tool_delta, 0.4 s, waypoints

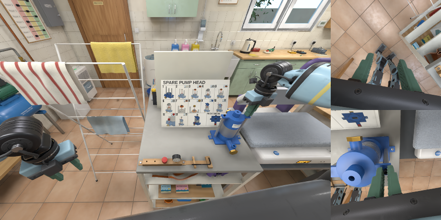R 411 371 416, 0 100 1, 98 0 19, 8. L -338 425 166, 1 100 1, 80 -1 60, 48. Base. Head -8 40. Camera 566, 0 64 77, 100 0 0

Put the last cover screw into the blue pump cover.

R498499501500499609492 L500499500500500500500 B500500500
